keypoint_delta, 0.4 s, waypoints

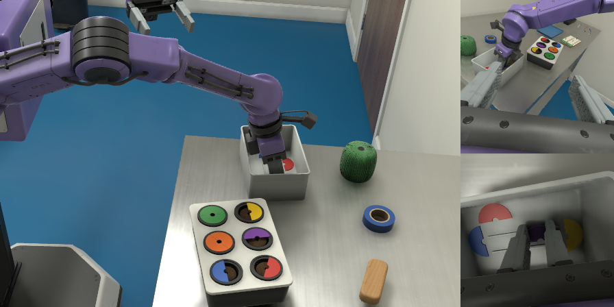R 145 847 1040, 26 97 3, 12 -1 -99, 24. L -101 612 1232, 47 25 -84, -86 -5 -50, 94. Camera 869, 3 61 79, 100 -5 0

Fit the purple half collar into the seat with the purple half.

R499500507499500504501500496 L500500500
